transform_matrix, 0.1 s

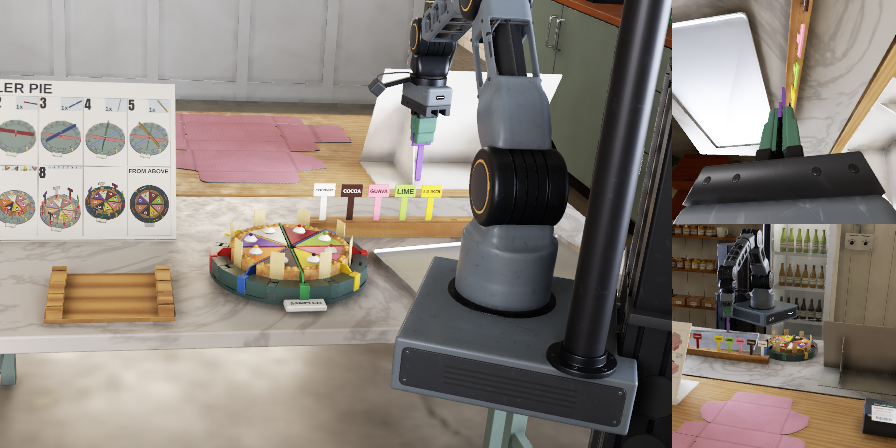R 273 -466 213, -1 -1 -100, 65 -76 0, 3. Base. Camera 0 1353 721, 21 -91 -36, -96 -26 8
matrix: 0.758 0.652 -0.006 0.273 0.652 -0.758 -0.009 -0.466 -0.010 0.002 -1.000 0.213; gripper: 0.003
base: 0.000 0.000 0.000

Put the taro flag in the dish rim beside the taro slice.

matrix: 0.647 0.763 0.000 0.322 0.763 -0.647 -0.002 -0.421 -0.001 0.002 -1.000 0.213; gripper: 0.000
